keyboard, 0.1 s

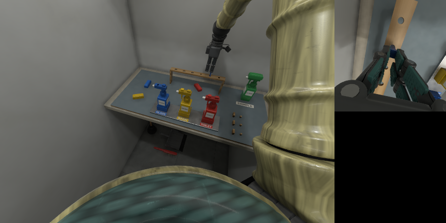R 275 455 756, -1 100 1, -34 0 -94, 13. Camera 644, 0 76 65, 100 0 0

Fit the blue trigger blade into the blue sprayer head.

> a4 r15 s2 x13
